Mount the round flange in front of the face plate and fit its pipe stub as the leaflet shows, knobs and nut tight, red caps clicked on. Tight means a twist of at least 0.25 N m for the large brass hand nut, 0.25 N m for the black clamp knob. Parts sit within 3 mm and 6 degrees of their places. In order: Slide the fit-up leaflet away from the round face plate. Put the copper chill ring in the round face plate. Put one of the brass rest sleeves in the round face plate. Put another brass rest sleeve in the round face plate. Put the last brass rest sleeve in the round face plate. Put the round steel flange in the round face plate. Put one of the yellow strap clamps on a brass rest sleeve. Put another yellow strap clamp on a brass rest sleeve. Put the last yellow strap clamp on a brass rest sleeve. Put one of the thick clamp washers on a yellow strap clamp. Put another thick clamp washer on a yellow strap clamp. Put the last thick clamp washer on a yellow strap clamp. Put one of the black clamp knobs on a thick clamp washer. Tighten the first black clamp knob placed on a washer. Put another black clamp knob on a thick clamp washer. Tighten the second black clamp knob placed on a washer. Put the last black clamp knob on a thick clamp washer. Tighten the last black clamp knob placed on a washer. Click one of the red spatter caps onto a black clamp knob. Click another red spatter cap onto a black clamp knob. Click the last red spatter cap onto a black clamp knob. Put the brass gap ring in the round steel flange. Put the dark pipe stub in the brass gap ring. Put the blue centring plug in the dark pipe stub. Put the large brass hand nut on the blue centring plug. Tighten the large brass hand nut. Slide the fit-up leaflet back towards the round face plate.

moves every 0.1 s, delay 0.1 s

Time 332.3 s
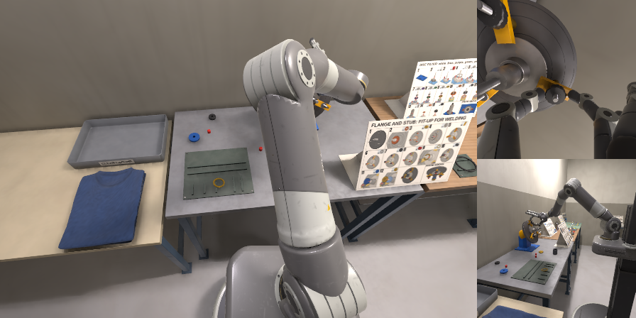C554 R577634451489542590455417533044t500465676i530625657m500532678r470622660e518559331 E500554

hold
Rt500504500m500495500r500502498
Rt500504499i500499501m500494498
R501500500500501503500t500513497i500495504m500480494r500495504
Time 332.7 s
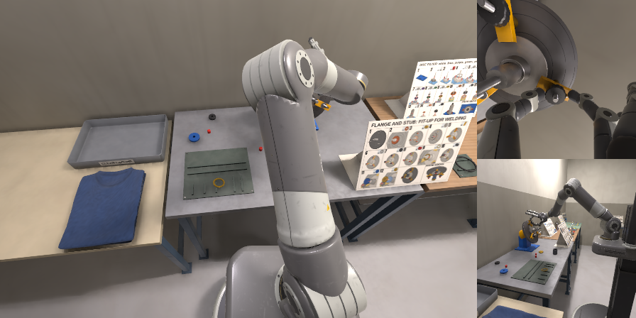C554 R577634451490542590455417533042t500466676i530625657m500531678r470625657e518559331 E500554

R501500500499506513500t500522492i500493506m500468487r500493506
R501499499497512525500t500517495i500492506m500477492r500493506
R501499499496517536500i500492506m500477492r500492506
R502499499495520542500i500492506m500479493r500492506
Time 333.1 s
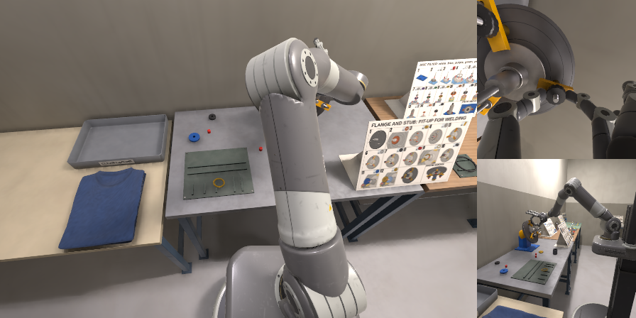C554 R577634451490542590483410540033t500470675i530617663m500526677r470618663e521557330 E500554

R502500499495521545500t500514496i500492505m500480494r500492506
R502500499495521545500t500513496i500492505m500482494r500492505
R501500499495521545500t500512497i500492505m500483495r500492505
R501500499495521545500t500511497i500492505m500484495r500493504
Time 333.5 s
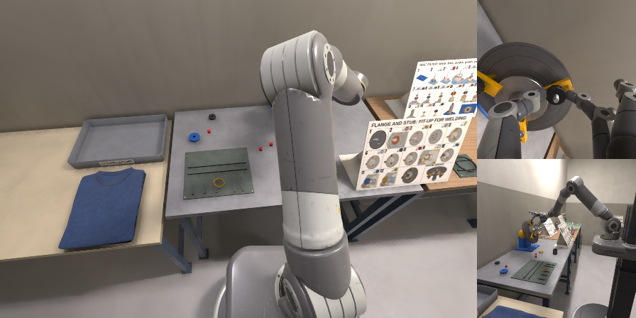C554 R577634451490542590556427540033t500470675i530607669m500526677r470607670e527553327 E500554

R501501499495520545500t500509498i500492504m500485496r500492504e510495497
R501501499495520545500i500491504m500487496
R501501499494520545500t500508498m500488497r500495503
R500501499494520545500t500507498m500489497r500495502
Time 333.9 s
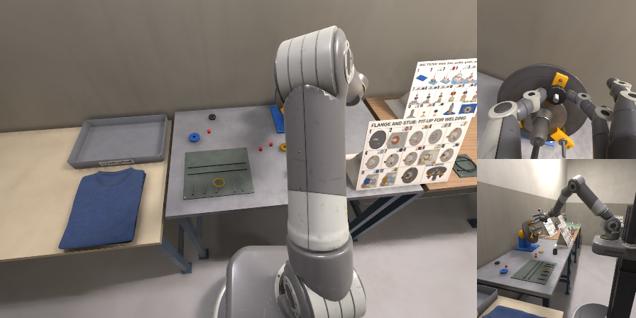C554 R577634451490541591595477521034t500470675i530598674m500527677r470600674e530551326 E500554

R500502499495521545500m500490497
R500502499495520543500t500506499i500499501m500491498
R499501499495517538500
R499501499497510522500
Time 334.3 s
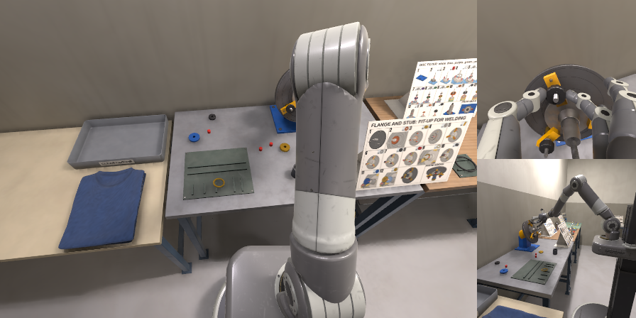C554 R577634451490541590589544490034t500469676i530595676m500527677r470595676e536549324 E500554

R499501499499503507500m500492498
Rt500505498m500494498
Rt500504499i500503499m500496499r500503499
R500500500500500500500t500503499i500506497m500497499r500506497
Ri500508496r500508496
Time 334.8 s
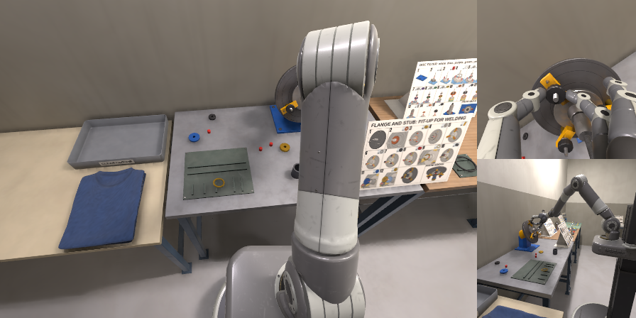C554 R577635451490542590577561481035t500469676i530595676m500527678r470595676e537549324 E500554

Ri500507496r500507496
Ri500506497r500506497
hold
hold
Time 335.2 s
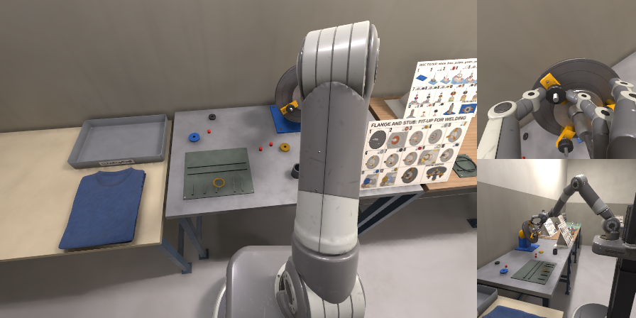C554 R577635451490542590577561480035t500469676i530605671m500527678r470605671e537549324 E500554

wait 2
Ri500501499r500501500
Rt500502500m500498500
R499500499500499498500t500499500i500500501m500501500r500499500
R499500500501494487500t500498500i500500501m500502500r500499500
R500500500503488474500t500497500m500503500
R500500501504483464500i500499500
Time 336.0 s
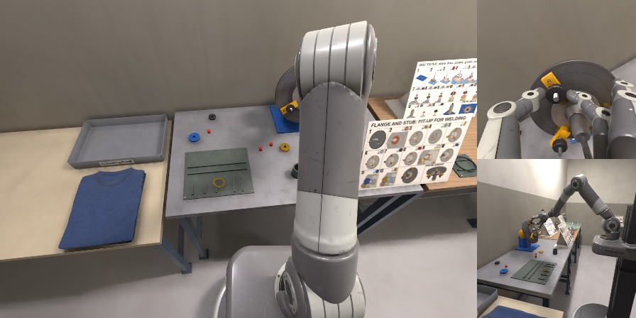C554 R577635451490542590586549487039t500467676i530607671m500529678r470606671e536549324 E500554

R500500501505480458500i500500499
R500500500505479456500i500508494m500502500r500508495
R499499500505479455500i500514490r500513491
R500499500505479455500i500514490r500513490
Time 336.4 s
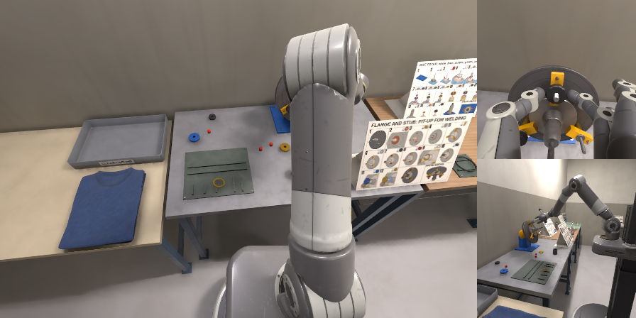C554 R577634451490542590595478521043t500465676i530613666m500532678r470613666e531551326 E500554

R500500500505479455500i500510492r500510492
R500500500505479455500i500506495r500507495
R500499500506479456500
R499500500506479456500i500502498r500502499e485510506
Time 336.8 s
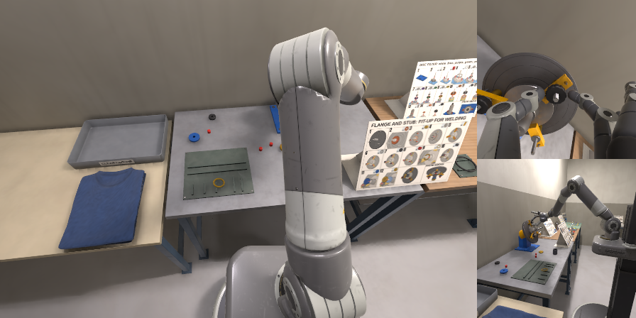C554 R577634451489542590548423542043t500465676i530623658m500532678r470624657e526554328 E500554

R500500500505480455500
R499500500505480455500i500501499
R500500500505481458500r500501499
R500500500504483463500r500502498
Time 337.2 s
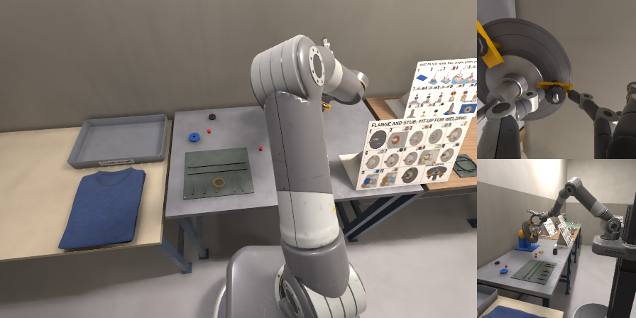C554 R577634451490542590484410540043t500465676i530624657m500532678r470623659e521557330 E500554

R500500500503490478500
R499500500501496493500
hold
R501500500r500503497
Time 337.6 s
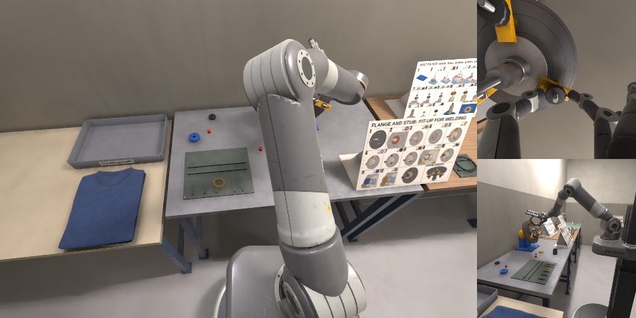C554 R577634451489542590454417533043t500465676i530625657m500532678r470623659e518559331 E500554

hold
hold
Rt500501500m500499500r500502498
R500500500500502503500t500509498i500497503m500488497r500500499
R500500500499507513500t500504500i500500501m500497500r500502498
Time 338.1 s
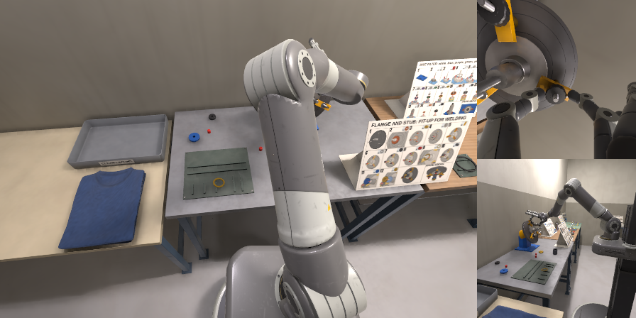C554 R577634451489542590457416534039t500467676i530624657m500529677r470621660e519559331 E500554

R500500500497511525500t500508498i500499501m500490498r500502498
R501499499496516535500t500514496i500495504m500480494r500500499
R502499500495520542500t500517494i500491507m500476491r500495504
R506500500494522545500t500514495i500492506m500479492r500494505
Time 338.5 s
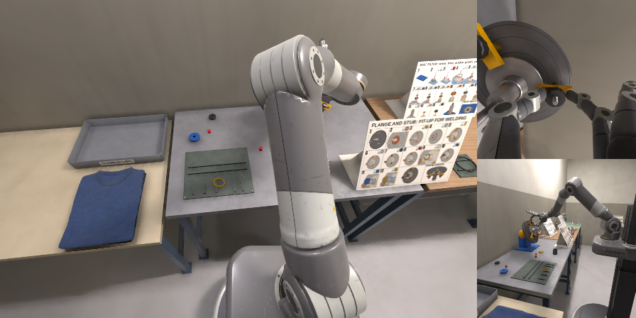C554 R576634452489542590510410543030t500471675i530615665m500524676r470616665e523556329 E500554

R508501500494522546500t500499501i500510491m500504502r500510491
R508502498494522545500i500515488r500511490
R500501500502492482500t500499501m500505503 B500500500
hold
